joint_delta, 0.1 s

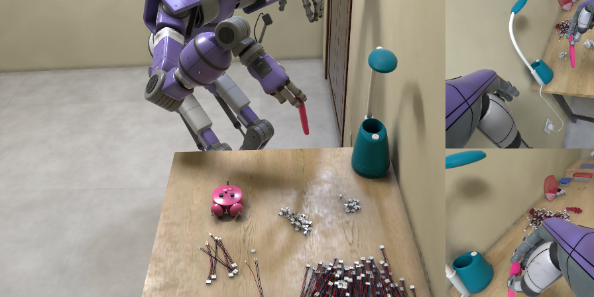R joints 99 43 -25 98 52 -89 69, 657 -234 223, 26 54 -80, 88 -48 -4, 18, tips 16 28 124, 24 61 126, 6 61 124, -10 43 55. L joints 157 21 -75 108 88 -104 86, 454 -15 313, 0 0 -100, -100 0 0, 96, tips 15 12 123, 21 -106 124, 4 -106 125, -13 -107 122. Torso joints 248. Camera 1414 -1057 913, -64 49 -60, 65 75 -9

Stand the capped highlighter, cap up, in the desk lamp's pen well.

R555430483385503550429485t502513497i498492498m500495498r500500500
